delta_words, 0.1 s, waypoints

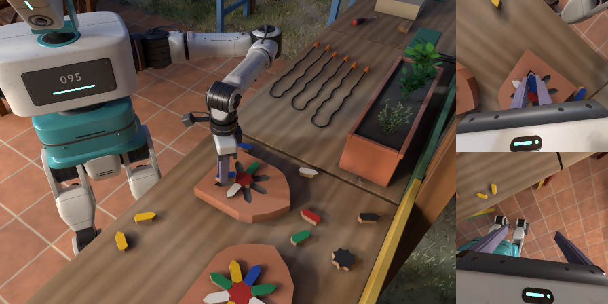R -532 465 495, 0 100 0, -92 0 -39, 128. L -4 727 659, 0 100 0, -19 0 98, 21. Base. Camera 1620, 1 70 72, 100 -1 0

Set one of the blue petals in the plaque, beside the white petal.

R right 1 near 1 L left 1 down 7 near 2 close 10 B500500500
